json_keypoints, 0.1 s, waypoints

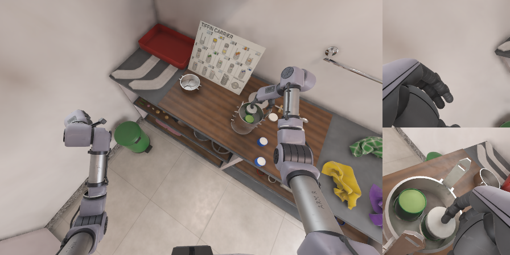R 588 -379 179, -7 -15 -99, 30 94 -17, 40, tips 15 9 124, 24 83 125, 5 43 74, -11 40 66, -27 38 59. L 501 460 235, 19 17 -97, -71 -65 -26, 32, tips 15 -23 124, 23 -71 125, 5 -71 125, -13 -71 121, -33 -71 109. Base. Camera 217 -2 857, 36 -1 -93, -3 -100 0
{"right": {"points": [596.1, -360.6, 297.4, 579.1, -407.1, 184.1, 596.7, -351.0, 174.1], "thumb": [15.2, 8.7, 124.1], "index": [23.8, 83.2, 125.3], "middle": [5.0, 43.5, 73.8], "ring": [-11.3, 40.4, 65.7], "little": [-27.1, 38.0, 59.3]}, "left": {"points": [478.0, 439.1, 351.4, 482.2, 442.6, 228.7, 519.5, 476.9, 242.2], "thumb": [15.1, -23.2, 123.8], "index": [22.6, -70.6, 125.1], "middle": [5.0, -70.7, 124.9], "ring": [-12.9, -70.6, 121.5], "little": [-33.2, -71.3, 109.3]}, "base": [0.0, 0.0, 0.000]}

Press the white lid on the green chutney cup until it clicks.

{"right": {"points": [587.9, -361.2, 283.1, 569.0, -408.9, 170.5, 586.7, -352.5, 159.7], "thumb": [14.3, 7.9, 124.1], "index": [23.6, 83.8, 125.7], "middle": [5.0, 43.3, 73.3], "ring": [-11.4, 40.4, 65.4], "little": [-27.2, 38.0, 58.6]}, "left": {"points": [476.5, 439.5, 350.7, 480.7, 444.0, 228.1, 517.6, 478.1, 241.6], "thumb": [15.2, -23.3, 123.7], "index": [22.8, -70.8, 124.9], "middle": [5.0, -70.0, 124.9], "ring": [-12.8, -70.6, 121.4], "little": [-32.9, -72.1, 109.3]}, "base": [-0.2, 0.0, 0.000]}
